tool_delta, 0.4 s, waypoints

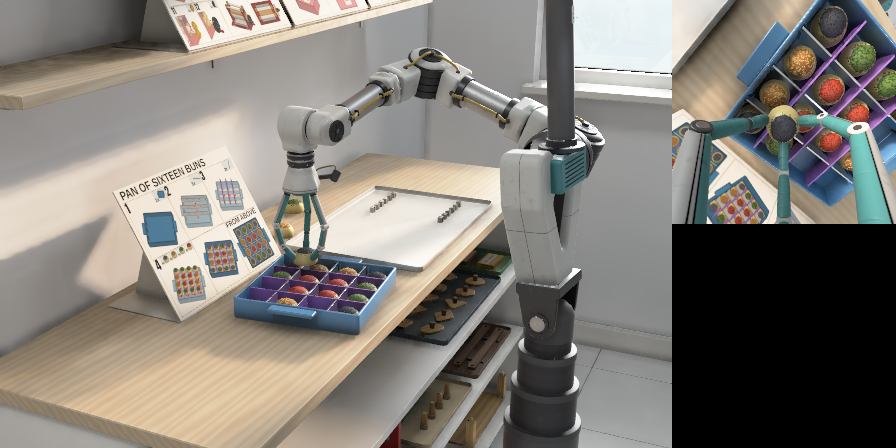R -76 737 1940, 1 100 0, -15 0 -99, 40, tips 0 -29 199, 23 14 199, -20 11 199. Base. Camera 821, 0 33 95, 100 0 0

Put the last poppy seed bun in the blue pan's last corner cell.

R447610499500499494485t500505499i494497499m507496498 B500500500
